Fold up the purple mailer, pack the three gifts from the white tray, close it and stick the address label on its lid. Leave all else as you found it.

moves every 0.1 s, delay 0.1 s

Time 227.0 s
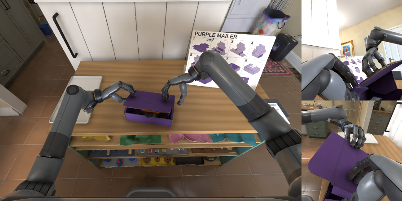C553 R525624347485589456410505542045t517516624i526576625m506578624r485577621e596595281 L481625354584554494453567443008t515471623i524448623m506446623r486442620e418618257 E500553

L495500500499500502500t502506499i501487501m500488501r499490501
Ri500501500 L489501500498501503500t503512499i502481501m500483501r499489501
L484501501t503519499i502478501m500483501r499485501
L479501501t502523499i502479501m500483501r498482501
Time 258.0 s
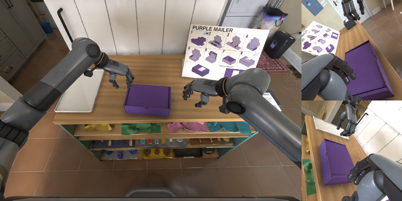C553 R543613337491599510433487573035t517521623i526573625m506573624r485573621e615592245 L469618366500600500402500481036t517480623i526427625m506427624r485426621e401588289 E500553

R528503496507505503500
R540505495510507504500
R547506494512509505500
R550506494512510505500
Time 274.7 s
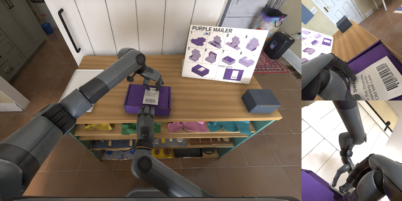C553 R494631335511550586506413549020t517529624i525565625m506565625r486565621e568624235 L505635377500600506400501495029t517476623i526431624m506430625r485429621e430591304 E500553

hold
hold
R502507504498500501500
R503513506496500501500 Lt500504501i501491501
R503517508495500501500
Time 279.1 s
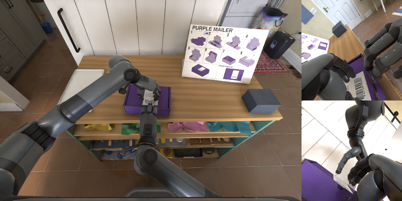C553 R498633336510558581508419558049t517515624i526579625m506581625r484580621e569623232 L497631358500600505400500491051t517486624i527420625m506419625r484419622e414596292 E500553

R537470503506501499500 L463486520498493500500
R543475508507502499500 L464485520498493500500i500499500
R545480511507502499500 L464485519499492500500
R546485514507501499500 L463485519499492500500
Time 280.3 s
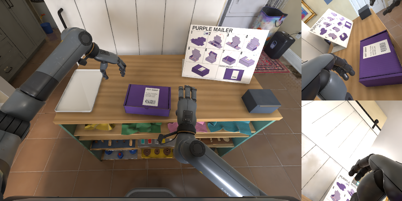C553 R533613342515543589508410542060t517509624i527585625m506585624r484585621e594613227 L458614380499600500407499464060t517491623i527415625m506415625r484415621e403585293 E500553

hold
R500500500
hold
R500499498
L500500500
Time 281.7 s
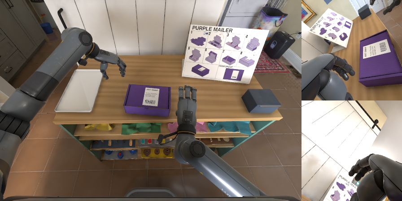C553 R533613342515543589508410542060t517509624i527585625m506585624r484585621e593613227 L458615380499600500407499464060t517491623i527415625m506415625r484415621e403585293 E500553

done
